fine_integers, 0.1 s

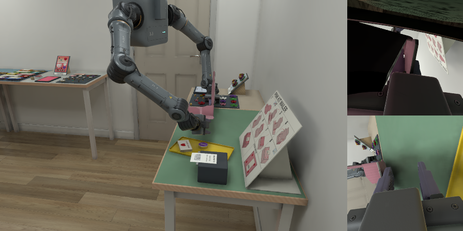R 460 -173 72, 14 88 -45, 18 -47 -87, 45. L 368 156 62, 29 -94 -16, 96 29 1, 7. Base. Camera 846 -1294 605, -42 83 -37, 89 45 -1
46025,-17279,7190,-20435,-966,-2521,4537,36786,15594,6222,10941,14641,-9119,680,0,0,0

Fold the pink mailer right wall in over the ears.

45754,-16738,7280,-20384,-716,-2928,4563,37029,15142,5590,11291,15124,-8879,0,-3,-1,0
